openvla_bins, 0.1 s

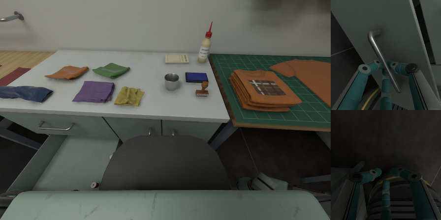R 418 457 638, 0 62 79, -50 68 -54, 24, tips 0 -20 147, 18 10 146, -17 10 147. L -528 466 504, -8 -36 93, -4 -93 -36, 0, tips 0 10 144, 6 -2 145, -4 -2 145. Base. Head 0 52. Camera 764, 0 -62 -79

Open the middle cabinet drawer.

128 128 128 128 128 128 43 128 128 128 128 128 128 128 128 128 128 130 126 128 128 128 48 128 128 128 128 128 128 128 128 128 128 128 128 128 128
